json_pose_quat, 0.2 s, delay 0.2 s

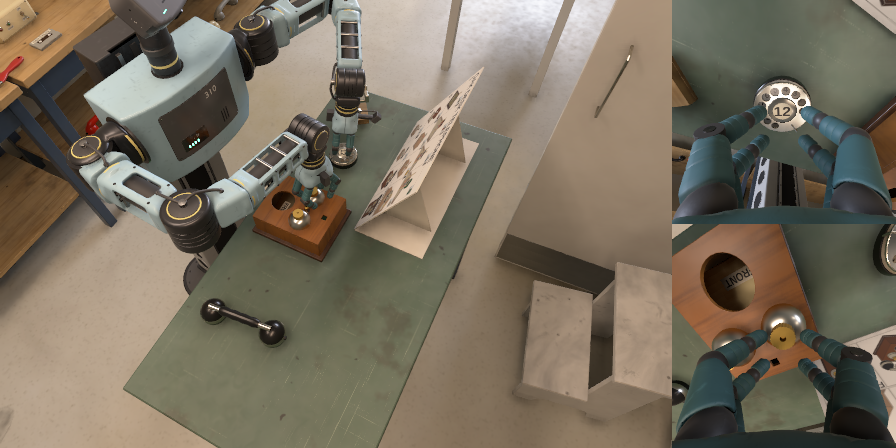R 368 84 975, 0 0 -100, 23 97 0, 33, tips 19 -25 131, 19 25 131, -19 24 131, -19 -24 131. L 292 278 930, -10 -8 -99, 58 -81 1, 34, tips 18 25 131, 19 -25 131, -19 -25 131, -19 25 131. Base. Camera 877 -399 1953, -36 39 -85, 78 62 -5
{"right": {"position": [0.368, 0.084, 0.975], "rotation": [0.000, -0.114, -0.994, 0.001], "gripper": 0.033, "thumb": [0.019, -0.025, 0.131], "index": [0.019, 0.025, 0.131], "middle": [-0.019, 0.024, 0.131], "ring": [-0.019, -0.024, 0.131]}, "left": {"position": [0.292, 0.278, 0.930], "rotation": [0.022, 0.951, 0.304, -0.057], "gripper": 0.034, "thumb": [0.018, 0.025, 0.131], "index": [0.019, -0.025, 0.131], "middle": [-0.019, -0.025, 0.131], "ring": [-0.019, 0.025, 0.131]}, "base": [0.000, 0.000, 0.000]}

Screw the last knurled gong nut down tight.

{"right": {"position": [0.368, 0.083, 0.975], "rotation": [-0.002, -0.131, -0.991, -0.003], "gripper": 0.017, "thumb": [0.019, -0.018, 0.131], "index": [0.019, 0.018, 0.131], "middle": [-0.019, 0.019, 0.131], "ring": [-0.019, -0.019, 0.131]}, "left": {"middle": [-0.019, -0.024, 0.131]}}
